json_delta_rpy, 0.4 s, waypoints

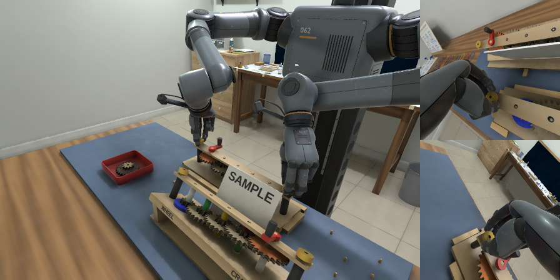R 505 -160 911, 0 0 -100, -84 -55 0, 18, tips 17 30 123, 25 64 124, 6 64 124, -13 42 57. L 504 153 911, 0 -1 -100, -68 -73 0, 18, tips 17 -29 123, 25 -64 124, 6 -64 125, -14 -43 57. Camera 958 362 1260, -62 -64 -45, -73 68 3

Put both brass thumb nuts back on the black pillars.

{"right": {"position": {"x": -1.1, "y": -0.6, "z": -0.2}, "rotation": {"roll": 0.2, "pitch": 0.0, "yaw": -28.7}, "grip": 0.03, "thumb": {"thumb_x": 1.1, "thumb_y": 11.7, "thumb_z": -3.3}, "index": {"index_x": -0.4, "index_y": -6.0, "index_z": -1.6}, "middle": {"middle_x": 0.0, "middle_y": -4.8, "middle_z": -1.9}, "ring": {"ring_x": 0.2, "ring_y": -0.4, "ring_z": 0.2}}, "left": {"position": {"x": -0.3, "y": 0.0, "z": 0.8}, "rotation": {"roll": 0.0, "pitch": 0.1, "yaw": -28.8}, "grip": 0.03, "thumb": {"thumb_x": 1.0, "thumb_y": -12.0, "thumb_z": -3.0}, "index": {"index_x": 0.0, "index_y": 4.6, "index_z": -1.0}, "middle": {"middle_x": 0.0, "middle_y": 6.0, "middle_z": -2.0}, "ring": {"ring_x": 0.1, "ring_y": -0.1, "ring_z": 0.0}}}
